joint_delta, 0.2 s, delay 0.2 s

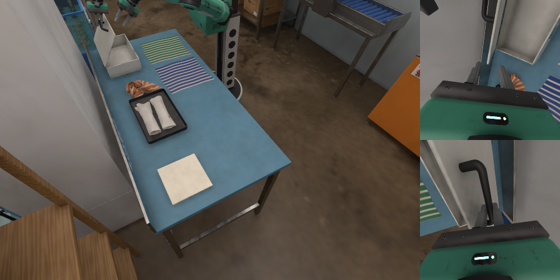R joints 108 13 -99 57 -84 85 -47, 787 -89 260, 27 -1 -96, 96 0 27, 14. L joints 127 29 -111 102 78 -67 -13, 679 95 324, 70 -1 -71, -71 1 -70, 41. Torso joints 536. Base. Camera 854 1535 967, -28 -53 -80, -88 48 -1

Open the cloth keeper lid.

R498500501501499495494495 L469483480456493531487494 T501 B500500500
